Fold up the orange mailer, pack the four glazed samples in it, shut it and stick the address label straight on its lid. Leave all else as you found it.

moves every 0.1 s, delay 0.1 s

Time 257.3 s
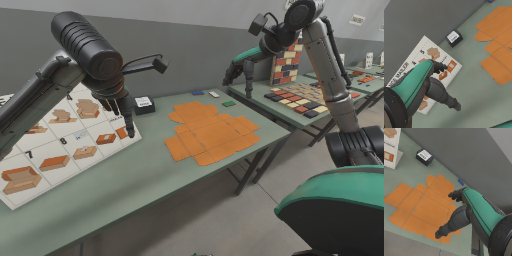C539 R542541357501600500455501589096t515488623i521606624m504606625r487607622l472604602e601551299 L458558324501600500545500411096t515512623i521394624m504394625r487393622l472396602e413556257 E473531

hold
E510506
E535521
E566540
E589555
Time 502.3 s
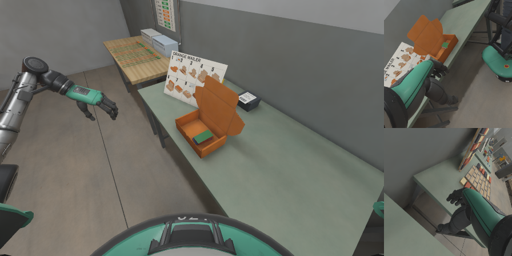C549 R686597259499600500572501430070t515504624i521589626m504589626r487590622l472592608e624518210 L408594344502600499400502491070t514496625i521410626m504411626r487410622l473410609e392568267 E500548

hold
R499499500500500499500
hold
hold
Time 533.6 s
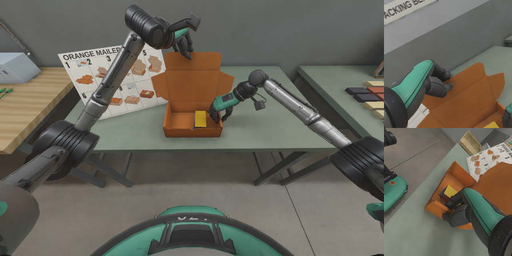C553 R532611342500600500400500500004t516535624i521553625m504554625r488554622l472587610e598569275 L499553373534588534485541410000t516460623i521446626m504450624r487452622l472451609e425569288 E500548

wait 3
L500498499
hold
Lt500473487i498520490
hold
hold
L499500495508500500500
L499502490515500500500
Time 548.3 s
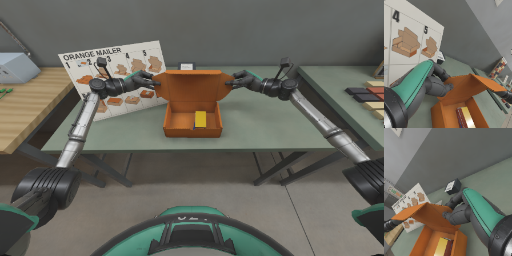C553 R540582373403526501501500600000t516538624i521551625m506550625r487548622l472549609e603573265 L464581374597526499499501400000t515461624i520449625m506450625r488451622l472451610e413586267 E500548

Le478484499
Le479483500
R500500499500503500500 L499499498499496500500e480486495
R499500496499510500500 L499500496499489500500e479492485
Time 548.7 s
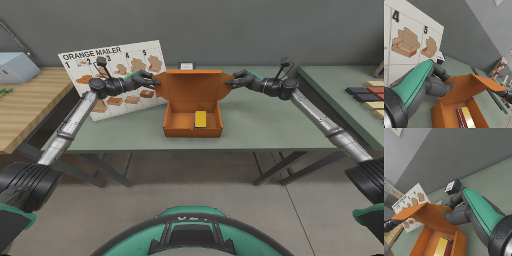C553 R541582372403526501501499600000t516538624i521551625m506550625r487548622l472549609e604572265 L464581373597526499498501400000t515461624i520449625m506450625r488451622l472451610e404579267 E500548

R499500493499515500500 L500499494500484500500
R499500493500516500500 L501499493500484500500
R498501495499515500500 L501500494500486500500
R495500494499511500500e515478497 L501500495500489499500l501502499
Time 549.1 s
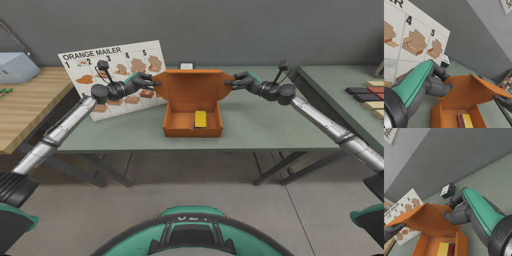C553 R540582372405526519520500598000t516538624i521551625m506550625r487548622l472549609e610569260 L464581373595526517518500402000t515461624i520449625m506450625r488451622l472451610e395576260 E500548

R493499494500507501500e500507492 L502500496500491499500
R497500496500507501500e488531486 L503499497499493499500
R501500498500508500500e484534486 L505499496499494499500
R501500499500508500500 L505499497500494499500
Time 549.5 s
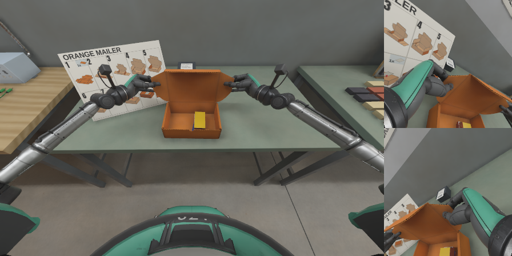C553 R539581370409526532533500595000t516539624i520551625m506550625r487548621l472549609e612569256 L463580371592526531532501405000t515461624i520448625m506450625r488451622l473452609e391574256 E500548

R499500499500507501500 L504500498500494500500
R498500497499509501500 L504499497499491500500
R496500495499514501500 L506499495499486499500
R496500493500519501500t503531484m499490494r502493497 L506499493500482499500
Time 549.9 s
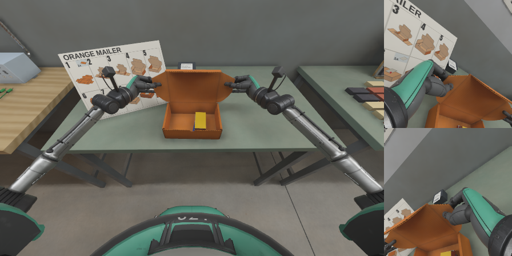C553 R540581369413526541543499590000t516539624i520551625m506550625r487548622l472549609e605581251 L464580370588526540541501409000t515460624i520448626m506450625r488452621l473452609e397582252 E500548

R495500492500521501500 L507499492500480499500
R494500492500521501500m500491495 L508500492500480498500
R493501492499521501500t503531484m502494497l501498499e436528484 L508500492499480498500e558525484
R491502491499521502500e445519487 L510500491499480499500l499500500e553517487
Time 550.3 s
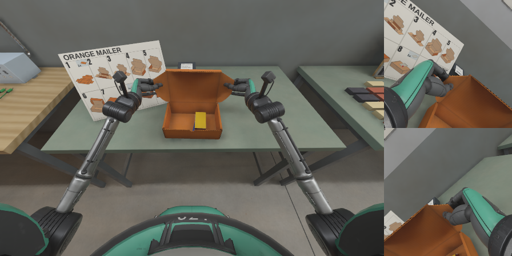C553 R539581367427526564566499575000t515539624i520551625m503550625r487548622l472549609e582599242 L465580368574526562564501423000t515461624i520448626m506450625r488452621l473452609e419599244 E500548

R489502491499520502500m501492496e454512491 L512500491500479499500e555513488
R488502492499520501500e461507495 L514501492500480498500e550508491
R486502493499520501500m500491495l500499500e467503500 L515500493499480498500e539503497
R484503494499520502500e473501505 L516501494499480499500e529500503
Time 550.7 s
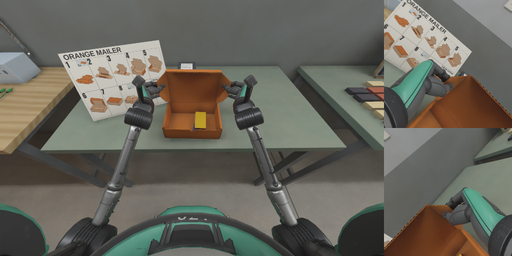C553 R536581364449526582585499553000t515539624i520551625m504550625r487548622l473548609e564604238 L468580365553525581583501445000t515461624i520448626m506450625r488452621l472452609e440605239 E500548

R482504495500520502500m501492496e479499511 L517502494500480499500e521498509
R483506492501518502500i499481491m502494497e486498511 L516504492501482498500e512498509
R486511488502514502500e496499505 L513508487503487498500e502500503
R490515484504509501500t502532484m501492496e507501498 L511512482504492499500e492501496
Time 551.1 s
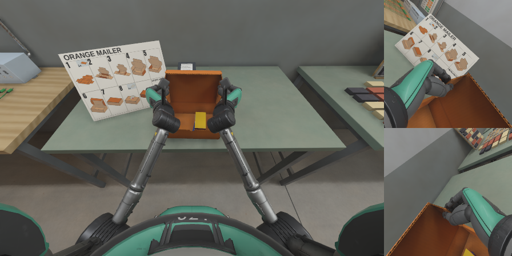C553 R531581361474525593596499527000t516538624i520551625m504550625r487548622l473547609e556604241 L473580362528525593596501471000t515461624i520448626m506449625r488451622l472452609e448604241 E500548

R493519481505503501500e518501492 L508516480505497499500e481502491
R495523481505500501500m500490495r503491495e525500490 L506519480505501499500t503469484m499512494l501500500e474501490
R497526483504499501500e523500490 L505522482504502499500e473500491
R498528485503499501500e517500487 L504525484503502499500e477499492
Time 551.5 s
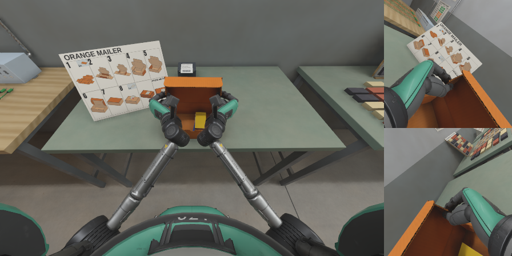C553 R530585353482515597598497519000t516539624i520551626m504551625r487549623l473547609e563604240 L474584354520515597598503479000t515460624i520447626m505448626r488451622l472452609e441605239 E500548

R498529487503499501500t503532483r501495497e508501483 L503527486503501499500i499521490m501510494e484499490
R498526492e501501484 L504523490
R498518499499499500500e499501491 L504515497499502500500
Li498520491m502509496
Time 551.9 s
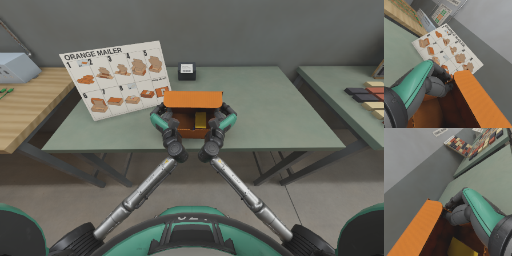C553 R529592346482507598598496519000t517539624i520552626m502551625r488549622l473547609e567605234 L474592347520507598598503480000t515460624i521447626m503448626r488451622l473452609e434605236 E500548

R498507503
R498506502
Lt501482493i498512496m500506497r500503498
Lt500498499i499501499m500501499r500501500
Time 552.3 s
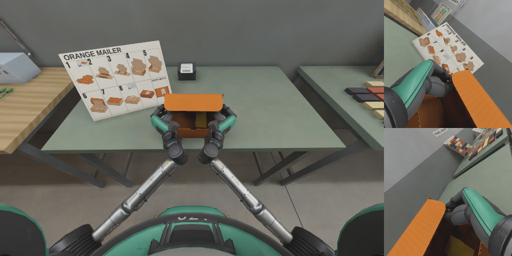C553 R529593346482507598598495518000t518539624i520552626m502551625r488548622l473547609e567605233 L474593346521507598598504479000t516460624i522447626m504448626r488451622l473452609e433604235 E500548

Lt500501500i500499500m499499500r500499500l500499500
Rt501531484i499479490r500496498 L502503502t500501500i500499500m500499500r500498500l500498500
Lt500502500i500499500m500498500r500497500l500497500
Lt500502500i500499499m500498499r500497500l500497500
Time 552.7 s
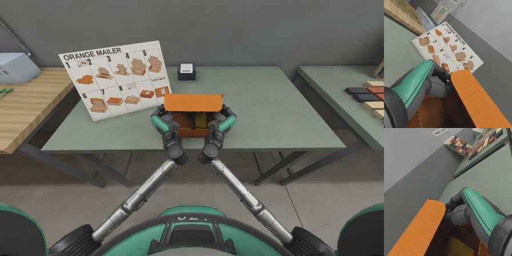C553 R529593346482507598598496519000t518539624i521552626m502551625r488549622l473547609e567605233 L475593346522508597597503478003t516462624i522443627m504446627r488450622l473451609e433604235 E500548

Lt499508500i500492499m500493498r501493500l499488501
Lt499512500i500489498m500485498r501488500l499485501
Lt500516500i499483498m501479498r500484500l499478500
Lt500518500i499482498r500480500l498481500
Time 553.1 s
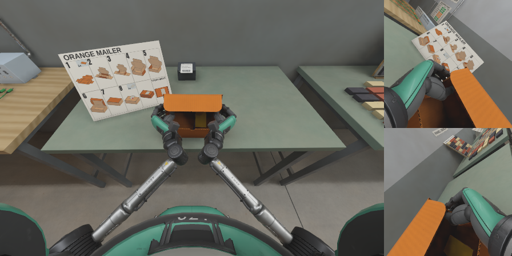C553 R529594346482508598598496519000t518539624i521552626m501551625r487549622l473547609e567605232 L475593346522508597597503478023t515472624i522434625m504434625r488439622l472437610e433604234 E500548

Lt500518500i500483500m500484500r500477499l500481500
Lt500514500i500488501m500489501r500485500l501484499
Lt500508500i500494501r499489499
Rt500531484r501495498 Lt500503500r499496500
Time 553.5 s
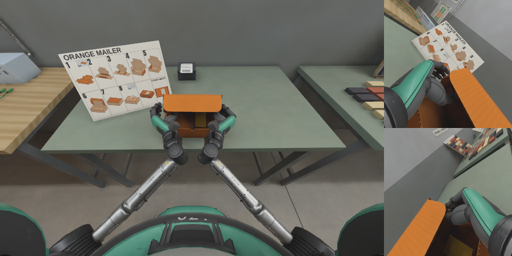C553 R529594346481508598598496519000t518539624i521552626m501551625r487549622l473547609e567605232 L475593347522509597597503478063t515492624i521414625m504415625r488416622l472413609e433604234 E500548

Ll500499500
hold
hold
hold
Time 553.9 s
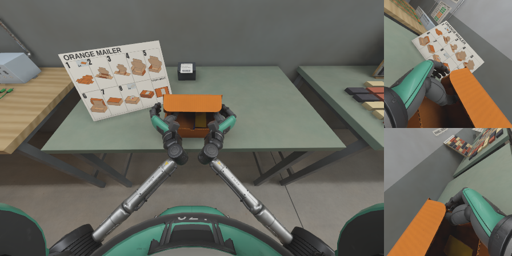C553 R529594346481508598598496519000t518539624i521552626m501551625r487549622l473547609e567605232 L475593347522509597597503478065t515493624i521413625m504414625r487412622l473410609e433604234 E500548

hold
Rt499531484r502494497
L498501495
L496501482
L493500472
L489499470
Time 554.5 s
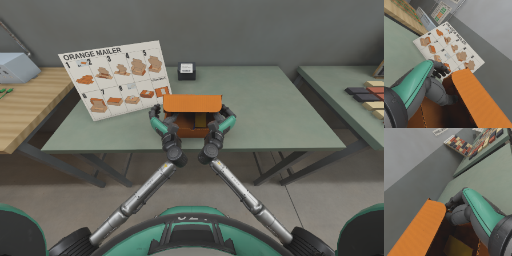C553 R529594346481508598598496519000t517539624i521552626m502551625r488549622l473547609e567605232 L474594343522509597597503478065t515493624i521413625m504414625r487412622l473411609e431604231 E500548

L482499474
L472499479
L468493486498502503500
Rm503489494r500495497 L473481496493508509500e459482493
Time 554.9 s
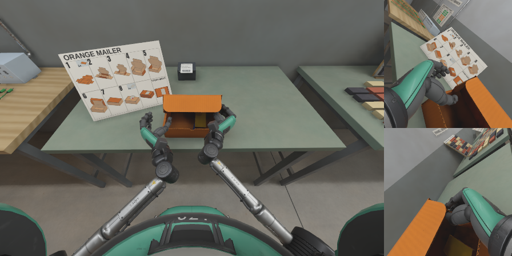C553 R529594346481508598598496519000t517539624i521552626m502551625r488549622l473547609e566605232 L466593331522509597597503478065t515493624i521413625m504414625r487413622l473411609e422602221 E500548

L484470505489513515500e459481507
L497465512487516519500e466484521
L507465516486518521500e474487532
L512467517486518521500e479486541
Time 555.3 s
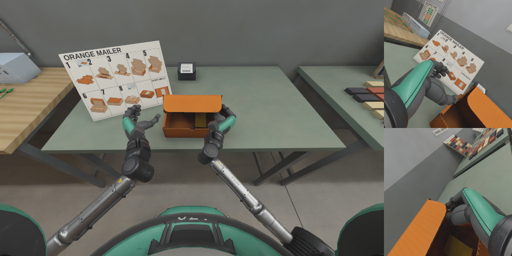C553 R529594346481508598598496519000t517539624i521552626m501551625r487549622l473547609e567605232 L460583332534528590590518460065t515493624i521413625m504414625r487413622l473411609e406594223 E500548

L514471515486518521500
L515477513485518521500
L517482511485519521500
L518485511485519521500
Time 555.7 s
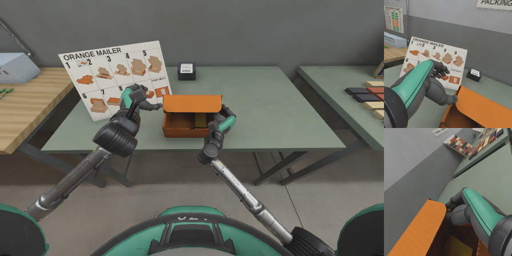C553 R529594346481508598598496519000t517539624i521552626m501551625r487549622l473547609e567605232 L466571337543557570568531433065t515493624i521413625m504414625r487413622l473411609e399588242 E500548

L520488510485519521500
L521490510485518521500
L522491509486518521500
L523491509486519521500
